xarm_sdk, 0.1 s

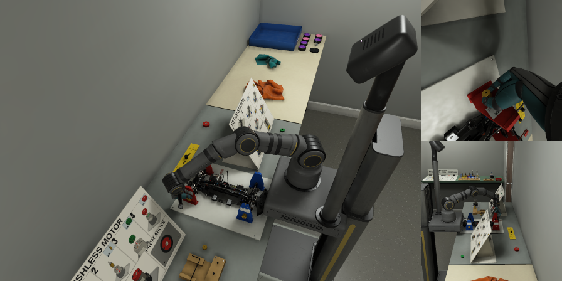R 506 219 49, -46 -48 -75, 85 0 -52, 5, tips 13 27 104, 13 53 105, 5 37 60. Base. Camera 74 822 1066, 32 -66 -68, -92 -39 -6
arm.set_servo_cartesian([505.7, 219.3, 48.6, -145.0, 24.0, 105.8])
arm.set_gripper_position(54)
arm.move_thumb(12.7, 27.0, 103.7)
arm.move_index(12.8, 52.6, 104.7)
arm.move_middle(5.5, 36.8, 60.4)
base.move(0.0, 0.0, 0.0)

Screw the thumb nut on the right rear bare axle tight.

arm.set_servo_cartesian([503.5, 220.3, 51.3, -171.4, 28.3, 94.1])
arm.set_gripper_position(0)
arm.move_thumb(14.7, 48.0, 95.7)
arm.move_index(15.8, 33.9, 96.8)
arm.move_middle(5.5, 36.9, 57.4)
base.move(0.1, -0.1, 0.0)
